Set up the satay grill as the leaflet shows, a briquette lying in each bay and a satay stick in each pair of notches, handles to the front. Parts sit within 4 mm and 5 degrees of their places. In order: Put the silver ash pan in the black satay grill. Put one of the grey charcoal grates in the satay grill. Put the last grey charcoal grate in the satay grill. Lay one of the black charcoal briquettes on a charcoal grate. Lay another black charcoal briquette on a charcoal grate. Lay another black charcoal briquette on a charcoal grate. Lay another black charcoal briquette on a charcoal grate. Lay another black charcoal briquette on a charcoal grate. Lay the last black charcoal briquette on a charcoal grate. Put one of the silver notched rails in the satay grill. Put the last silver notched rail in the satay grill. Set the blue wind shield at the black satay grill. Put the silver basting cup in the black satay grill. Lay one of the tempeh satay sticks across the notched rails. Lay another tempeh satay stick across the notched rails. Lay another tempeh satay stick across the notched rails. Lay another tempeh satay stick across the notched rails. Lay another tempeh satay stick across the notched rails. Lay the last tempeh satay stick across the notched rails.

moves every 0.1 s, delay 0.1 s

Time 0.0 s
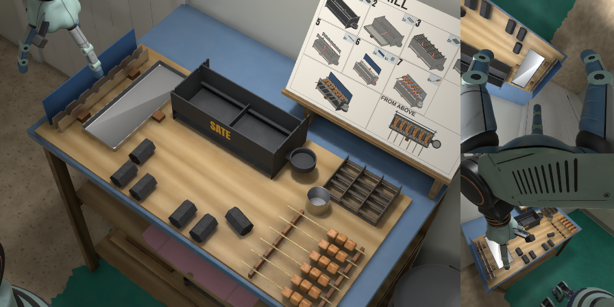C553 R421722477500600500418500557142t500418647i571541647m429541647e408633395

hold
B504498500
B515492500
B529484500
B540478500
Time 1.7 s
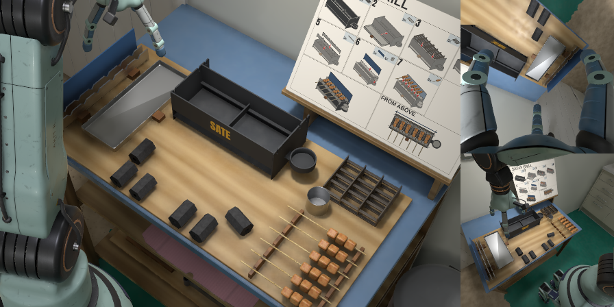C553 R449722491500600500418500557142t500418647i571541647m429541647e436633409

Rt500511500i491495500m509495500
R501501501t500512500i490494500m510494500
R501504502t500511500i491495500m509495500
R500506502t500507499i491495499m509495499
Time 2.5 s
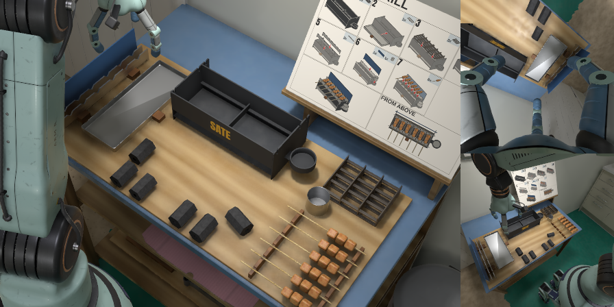C553 R449726492500600500418500557107t500436647i552530647m448530647e436634411

R502516505500501500500t500508500i490494500m510494500
R502518505t500508500i490494500m510494500
R502520506t500508500i490494500m510494500
R501521506t500508500i490494500m510494500
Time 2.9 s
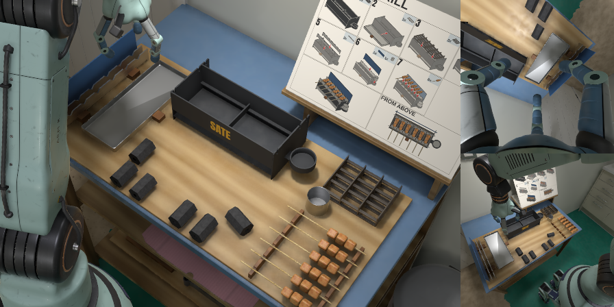C553 R450734495500600500418500558082t500446647i540523647m460523647e437636416

R502523506t500508500i495498500m505498500
R502524506t500511500i495497500m505497500
R502524507500501500500t500512500
R502526507t500503500i494496499m506496499
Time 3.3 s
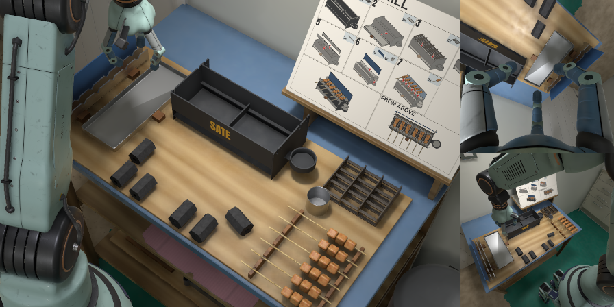C553 R451744498500600500418500558063t500457647i533519647m467519647e438640422

R502527507t500512497i482490494m518490494
R502527507t500505499i495497499m505497499
R502527508501501500500t500503500i504503501m496503501
R502528508
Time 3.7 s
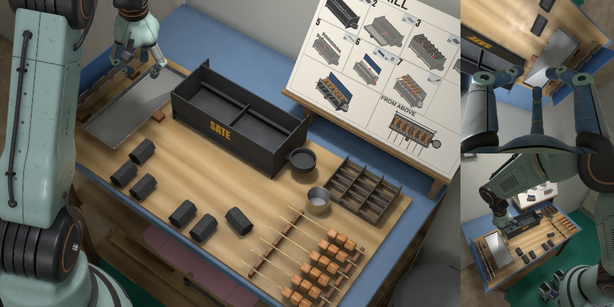C553 R452756501500600500419500558040t500467645i522513644m478513644e440645429

R502527507
R502527507
R502526507
R502526507i501500500m499500500
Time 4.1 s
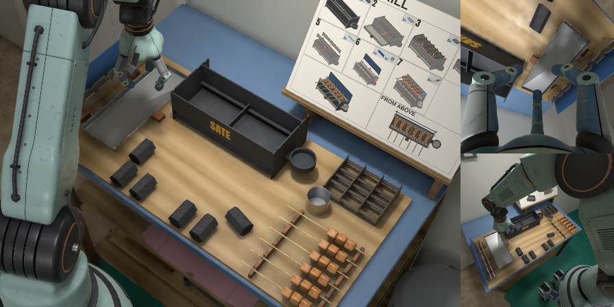C553 R453768504500600500419500559054t500465646i530518647m470518647e441651436

R502526506500501500500
R502525506
R502524506
R502524505
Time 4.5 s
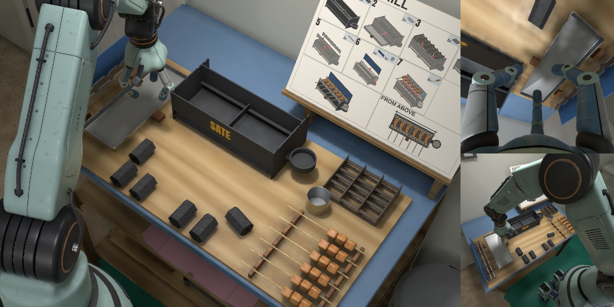C553 R454780507500600499420500560055t500465646i531518647m469518647e443658443

R501522505
R501521505
R501519504
R501518503
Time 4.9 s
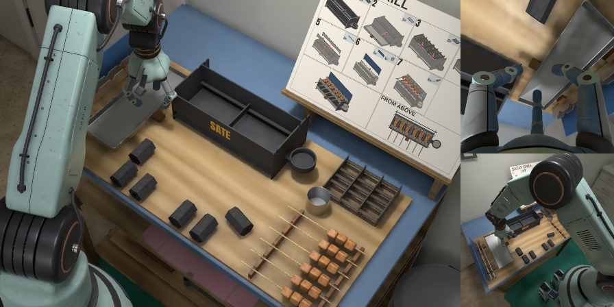C553 R454790509500600499420500560055t500465646i531518647m469518647e444665449

R501516503
R501514502
R501512501
R500510501
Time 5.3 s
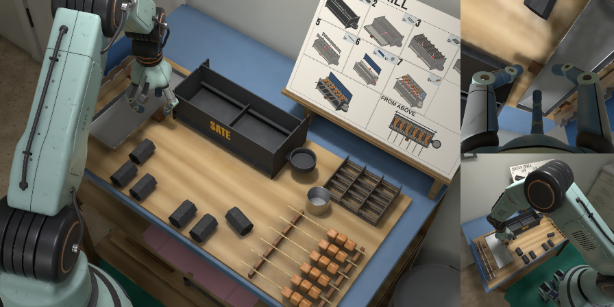C553 R455796510500600500420500560055t500465646i531518647m469518647e445670452

hold
R500501500500501500500
hold
hold
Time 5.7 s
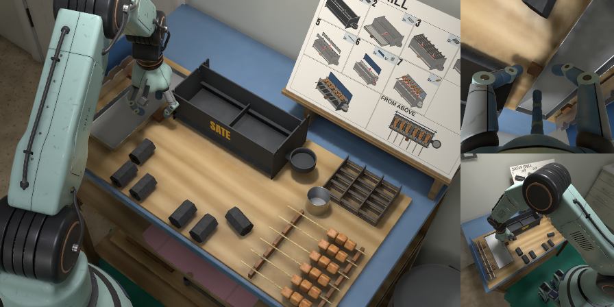C553 R455798511500600500420500560055t500465646i531518647m469518647e445672453

hold
R500507500
R500515500t500504500i496498500m504498500
R500516500
R500513500t500504500i496498500m504498500
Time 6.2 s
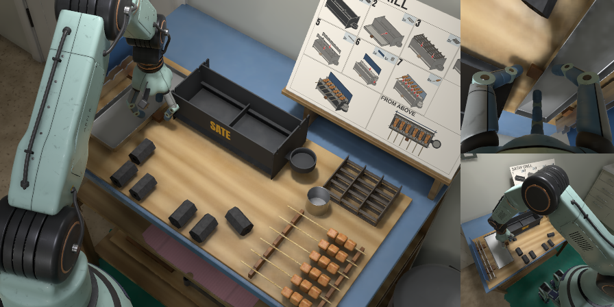C553 R455802511500600500420500560054t500466646i530517647m470517647e445674454

R500508500t500504500i496497500m504497500
Rt500504500i501500500m504497500
R500501499t500504500i501500500m504497500
Rt500504500m504497500
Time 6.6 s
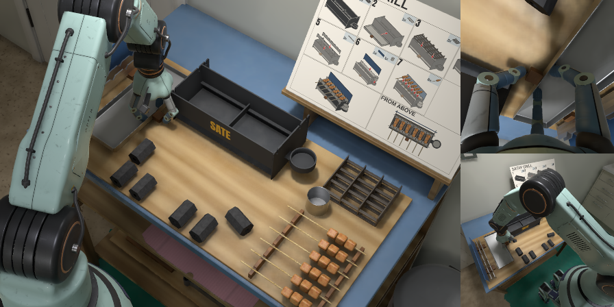C553 R455805511500600500420500560044t500471646i527516647m474516647e446676456

Rt500504500m504497500
R500502499500501500500t500502500m504497500
Rt500499500m505496500
hold
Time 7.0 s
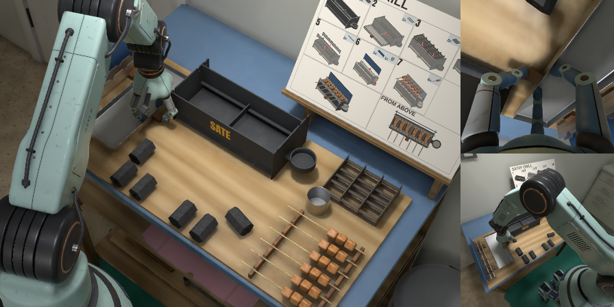C553 R455805511500600501421499561042t500474647i528516647m476515647e446676455

Rm505496499
R500502498m506496499
Rm506496499
hold
Rm505496500
hold
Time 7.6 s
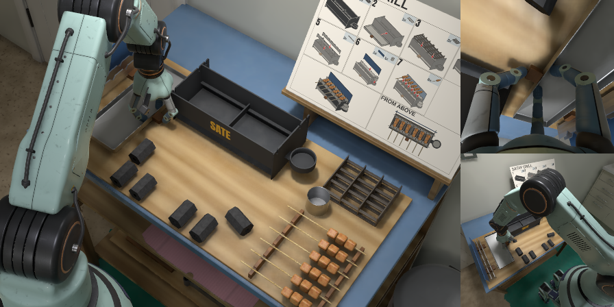C553 R455805511500600501421499561040t500472647i528516647m480513647e446676455

Rm505496500
Rm506495499
Rm507495499
hold
Rm507495499
Rm507495499
Rm507494499
Rm507494498
Rm508494498
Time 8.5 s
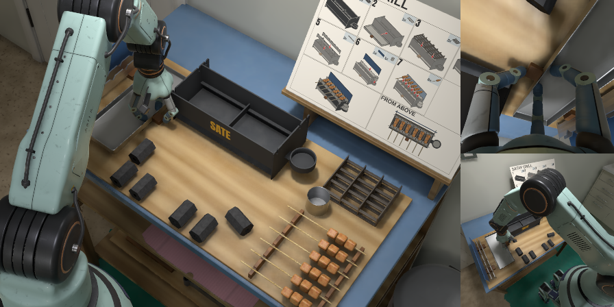C553 R455804511500600501421499561038t500471647i528516647m484511649e446676455

Rm508494498
R499502498m508494498
Rm508494498
Rt500502499m508494498
R500502499m508493498
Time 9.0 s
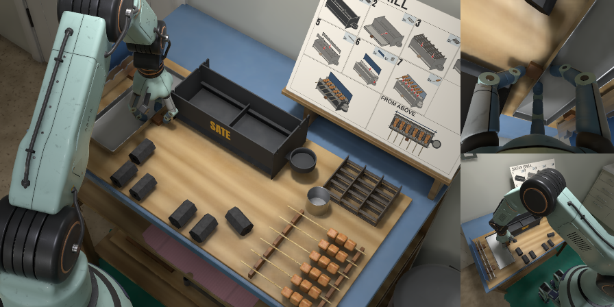C553 R455804511500600501421499561036t500470647i528516647m487509649e445675455

Rm508493498
Rt500502499m509493497
Rt500514495i485492494m518488488
Rt500526489i472484485m530481475
Rt500534483i465480477m534477465
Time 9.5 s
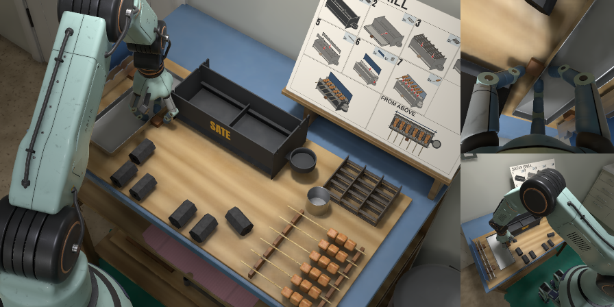C553 R455805511500600500421500561020t500475645i521512644m498504645e446676455

R500499500t500520489i476486484m521486478
Rt500521489i481486486m519488482
Ri484485488m513490488
Rt500510496i490489493m501499504
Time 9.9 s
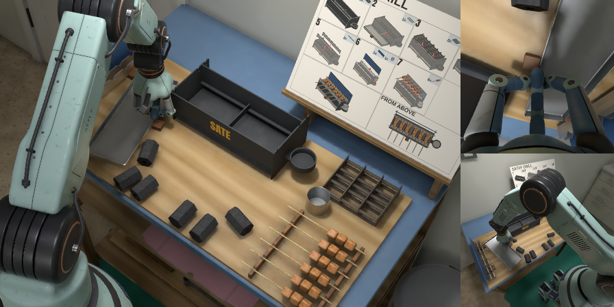C553 R455805511500600500421500561009t500494637i499505634m523487621e446676455

R499500500t500512495i491488493
Rt500509497i496491497m498501507
Rt500492508i516502514m473516522
Rt500474511i518502514
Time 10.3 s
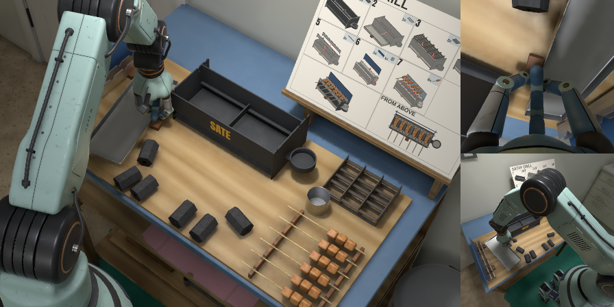C553 R455804510500600500421500561011t500495640i492503633m523486627e446675455

Rt500428506i515501512
Rt500434501i510499508
Rt500454495
Rt500483495i508497506
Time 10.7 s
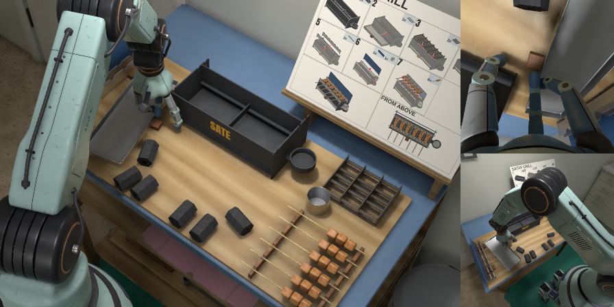C553 R455803511500600501421500561044t500428649i496506641m507490638e445675455

Rt500497499i509497504m493510506
Rt500516503i495489495m506503497
Rt500534504i483482483m517497486
Rt500540500i476479475m521494479
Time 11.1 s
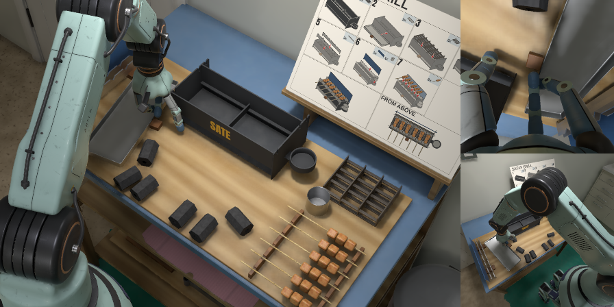C553 R454803511500600501421500561045t500429649i495504640m508489636e445675455

Rt500531496i478481477m516497486
Rt500520494i485487484m504504500
Rt500520491i493492492m496509511
Ri495493493
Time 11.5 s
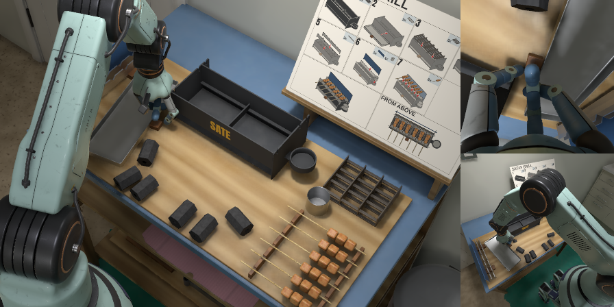C553 R454805511500600500421500561041t500469646i480493630m525479618e445676455

Ri494492491m497509508
Rt500501500m498508506
Rt500498502
Ri495491491m497508507
Rt500499500
hold
Ri495492491
Rt500502499m497507507
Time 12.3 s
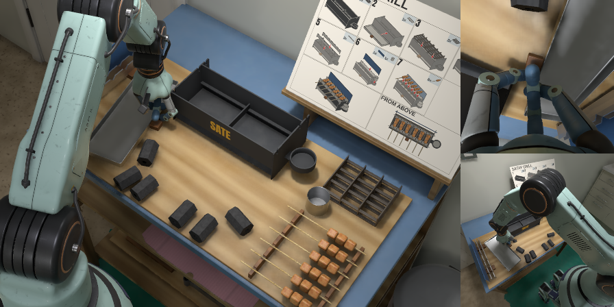C553 R454805511500600500421500561033t500478641i480494630m524479620e445676455

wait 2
Rt500499500
Rt500499501
hold
Ri496492492
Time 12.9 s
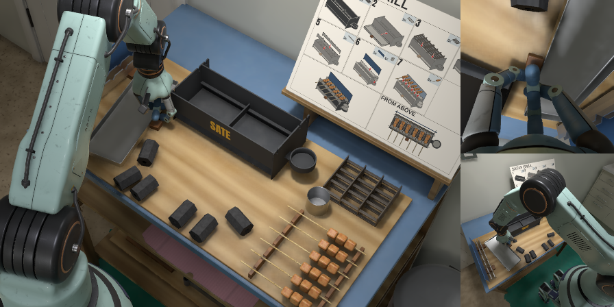C553 R454805511500600500421500561033t500479641i480494630m524479619e445676455

hold
Rm496507507
hold
hold
hold
hold
hold
hold
hold
hold
Ri496493493
hold
hold
hold
hold
hold
Rm495507507
hold
Ri497493493
Rm495507509
hold
hold
Rm495506508
Rt500500499
hold
Ri497493494
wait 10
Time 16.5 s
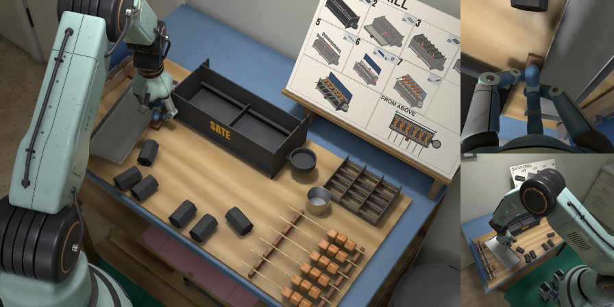C553 R454805511500600500421500561032t500479640i480495629m523479619e445676455

Ri498493494
hold
Rm495506507
Ri498493495
Rt500500501
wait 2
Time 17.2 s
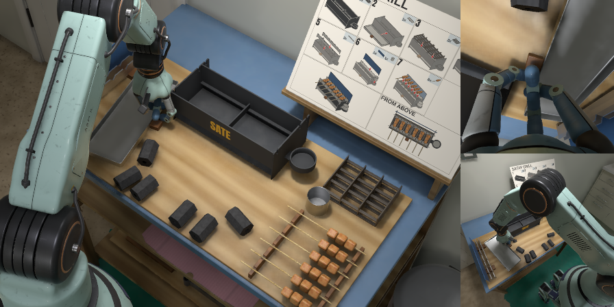C553 R454805511500600500421500561032t500479641i480495629m523479619e445676455

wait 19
Ri498494495
hold
Rt500500499
hold
hold
hold
hold
hold
Rm495505507
hold
hold
hold
hold
hold
hold
hold
hold
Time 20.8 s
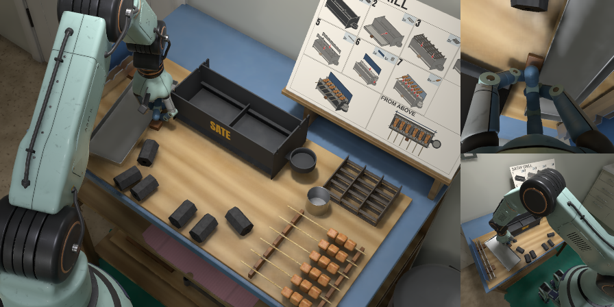C553 R454805511500600500421500561031t500479640i480495629m522479620e445676455

hold
Rt500501500
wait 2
Rt500499500
hold
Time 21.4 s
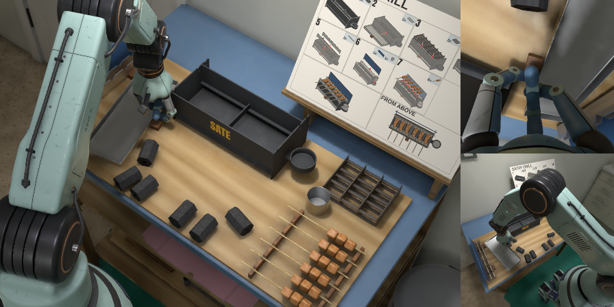C553 R454805511500600500421500561031t500480640i480495629m522479620e445676455

Ri499494495
hold
hold
hold
Ri499494496
hold
hold
hold
hold
hold
hold
hold
hold
hold
hold
hold
hold
Ri498494496
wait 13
Rt500501500
hold
hold
hold
